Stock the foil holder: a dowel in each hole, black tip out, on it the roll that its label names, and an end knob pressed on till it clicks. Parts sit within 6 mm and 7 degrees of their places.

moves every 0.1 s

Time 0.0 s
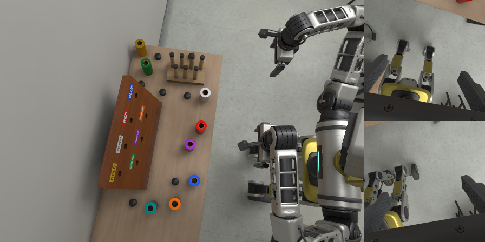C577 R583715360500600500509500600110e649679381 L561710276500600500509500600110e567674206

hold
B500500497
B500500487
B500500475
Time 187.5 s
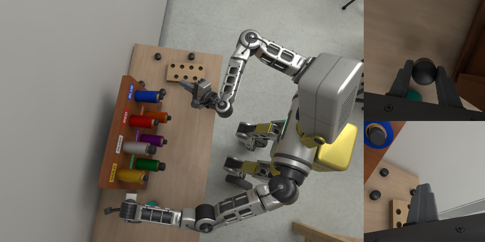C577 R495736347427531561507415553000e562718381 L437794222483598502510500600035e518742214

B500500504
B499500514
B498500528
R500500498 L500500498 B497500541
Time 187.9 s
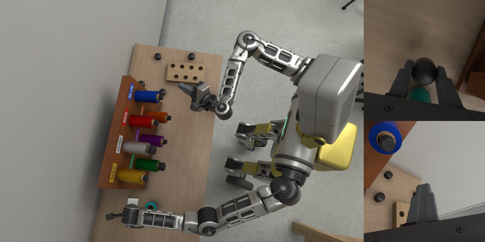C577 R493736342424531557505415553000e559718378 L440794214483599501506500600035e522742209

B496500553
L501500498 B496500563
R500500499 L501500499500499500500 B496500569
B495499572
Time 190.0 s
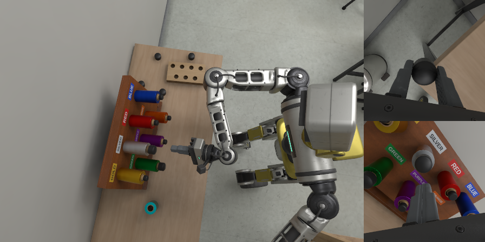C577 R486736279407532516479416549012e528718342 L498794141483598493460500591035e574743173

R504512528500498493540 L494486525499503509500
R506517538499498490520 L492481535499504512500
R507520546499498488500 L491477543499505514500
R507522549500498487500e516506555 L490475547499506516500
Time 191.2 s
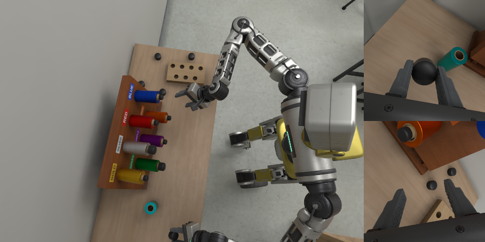C577 R496762338436577506434441546060e560722401 L486763197425567497486489598035e587755171

R508521550500497487500 L491473548499506516500
R508521550500497486500 L491472547498506517500
R509521550500498486500 L492472547498506517500
R510521550500498487500 L492472548499506516500
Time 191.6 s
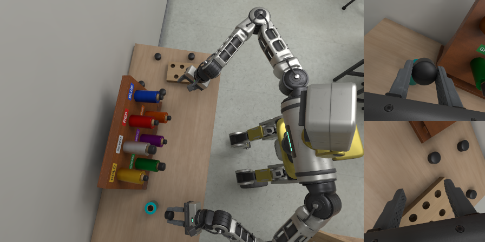C577 R499770357451587504422454544060e576721409 L483752215413549503497489599035e582760178

R510521550499497487500 L492472548499506516500e483508521
R509521550499497486500 L493472547498506516500e483507522
R509520550500497486500 L494474545498506515500e484507523
R510520550500497487500 L494477540499505514500e485507523
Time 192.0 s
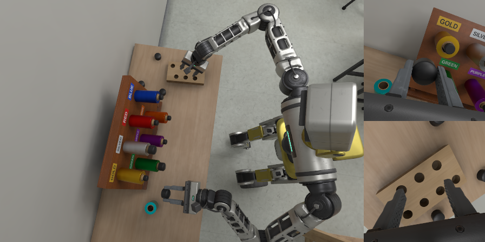C577 R503781382472596501412474540060e584719412 L479738239404524511509493599035e574764188

R510520550500498487500 L496483529499503510500e489505517
R510520550500498487500 L498489519499502506500
R509518547500497488500 L499494508500501503500
R508516542500497489500 L499499502
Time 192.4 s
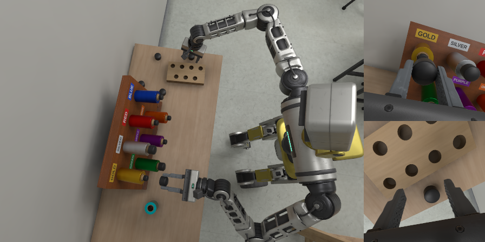C577 R507789404491600499408492537060e583720412 L478733248402514514513495599035e570765194

R506512531501498491500
R504508520501499494500
R502504510
hold
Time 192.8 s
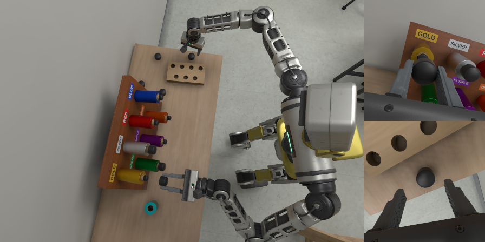C577 R509793414501600499407501535060e579722411 L478733248402514514513495599035e570765194

hold
hold
L493503501
L485505503
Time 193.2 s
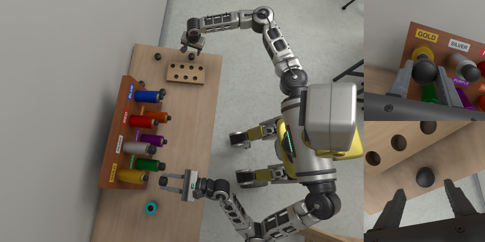C577 R509793414500600500406500535060e579722411 L476733248402514514513495599035e570765194

L477507504
L473509505
L477508504
L483506503
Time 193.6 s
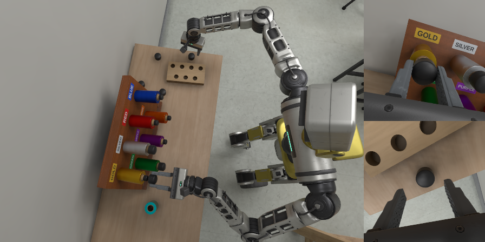C577 R509793414500600500406500535060e579722411 L466737250402514514513495599035e566764199

L488504502
L492503501
hold
hold
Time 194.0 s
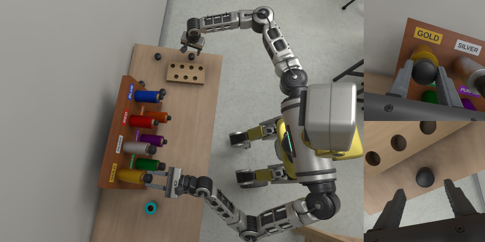C577 R509793414500600500406500535060e579722411 L462738250402514514513495599035e565764201

hold
L500500500500500500510
hold
hold
hold
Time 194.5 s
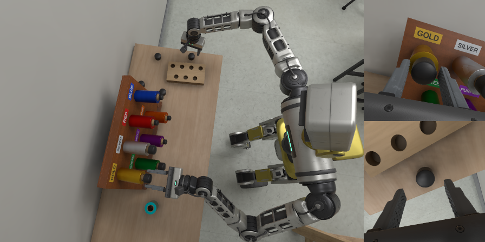C577 R509793414500600500406500535060e579722411 L462738250402514514513495599045e565764201

L507498499500500498500
L520495497499501493500
L523494496498501490500
L512497498498501489500e492484492
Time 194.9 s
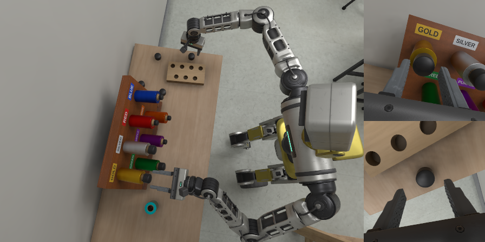C577 R509793414500600500406500535060e579722411 L469736249404522514514495599045e565762197

L502500500499500490500
L499500500499500495500
hold
hold
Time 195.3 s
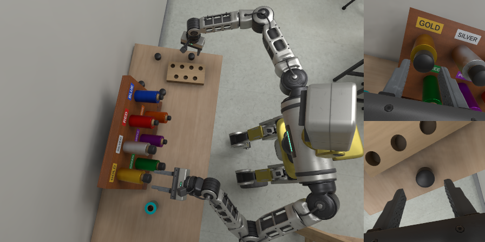C577 R509793414500600500406500535060e579722411 L469736249406531514514495599045e562758197

L500500500500500500460
L500500500500500500460
L500500500500500500473
hold
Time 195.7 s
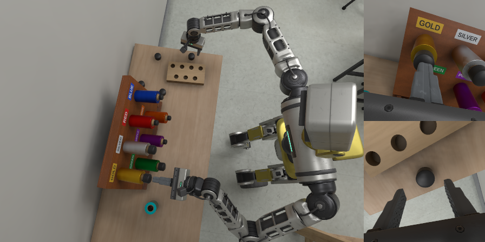C577 R509793414500600500406500535060e579722411 L469736249406531514514495599000e562758197

L497501500
L493502501
R500504500 L490503502
R499512500 L488504502
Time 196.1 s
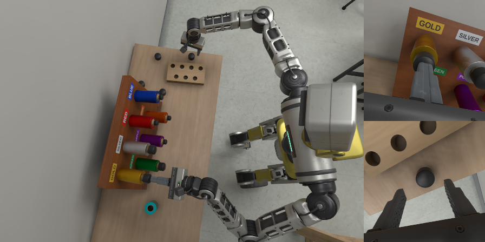C577 R509794414500600500406500535060e579722411 L467737250406531514514495599000e562758198

R499522500 L488504502
R499531500 L486507502
R498530500 L485509501
R497521500 L485510500
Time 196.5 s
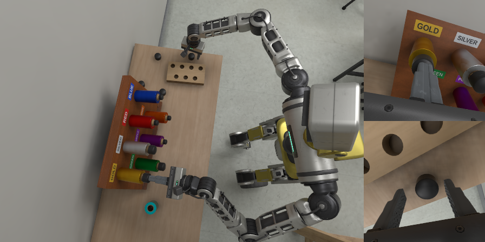C577 R510804413500600500406500535060e576725409 L466736250406530515514495599000e561758199

R497511500500500499464 L494508498
R497505500 L511503495
R499502500500500500500 L518498495
L513495498
